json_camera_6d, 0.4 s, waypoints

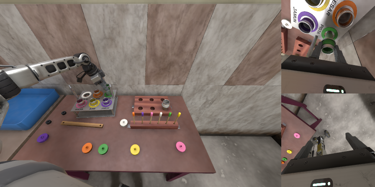R 449 193 215, 0 73 68, 81 40 -43, 110. L -230 -46 625, 32 60 73, -37 -63 68, 39. Base. Camera 1340, 0 -73 -68
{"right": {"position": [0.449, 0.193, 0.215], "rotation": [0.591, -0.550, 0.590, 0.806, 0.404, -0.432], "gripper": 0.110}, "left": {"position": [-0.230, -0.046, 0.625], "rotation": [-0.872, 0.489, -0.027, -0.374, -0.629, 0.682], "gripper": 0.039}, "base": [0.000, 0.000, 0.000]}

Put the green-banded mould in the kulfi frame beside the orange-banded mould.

{"right": {"position": [0.448, 0.193, 0.215], "rotation": [0.591, -0.550, 0.590, 0.806, 0.404, -0.432], "gripper": 0.110}, "left": {"position": [-0.229, -0.013, 0.656], "rotation": [-0.871, 0.490, -0.025, -0.374, -0.630, 0.680], "gripper": 0.029}, "base": [0.000, 0.000, 0.000]}
